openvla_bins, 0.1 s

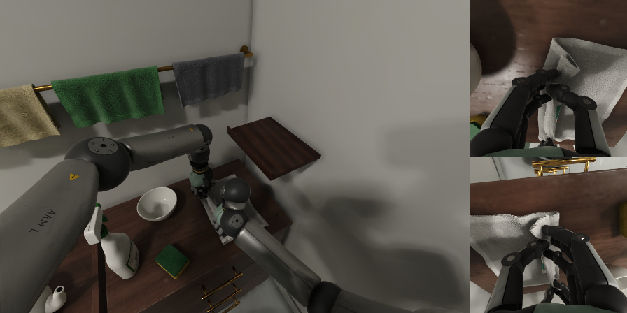R -36 255 693, -17 68 71, -87 23 -43, 2, tips 0 -10 145, 23 -2 143, 0 9 148, -23 -4 144. L -135 149 810, -5 71 70, 88 -31 37, 2, tips 0 10 144, 23 6 143, 0 -10 147, -23 2 144. Base. Head -8 42. Camera 706, 0 -74 -67

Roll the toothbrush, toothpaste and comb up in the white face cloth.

128 128 128 128 128 128 0 128 128 128 128 128 128 128 128 128 128 128 128 128 128 128 128 128 128 0 128 128 128 128 128 128 128 128 128 128 128 128 128 128 128 128 128
